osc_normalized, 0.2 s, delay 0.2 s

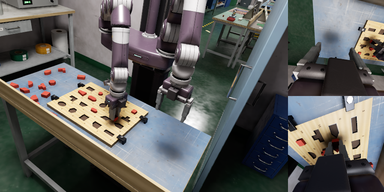R 362 118 58, 0 -4 -100, 99 -10 0, 21. L 372 382 235, 1 0 -100, 0 -100 0, 94. Base. Camera 953 564 682, -74 -39 -55, -54 83 15

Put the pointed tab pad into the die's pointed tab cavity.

[0.003, 0.036, -0.023, -0.031, -0.012, 0.031, 1.00, 0.000, 0.000, 0.000, 0.000, 0.000, 0.000, -1.00, 0.000, 0.000, 0.000]
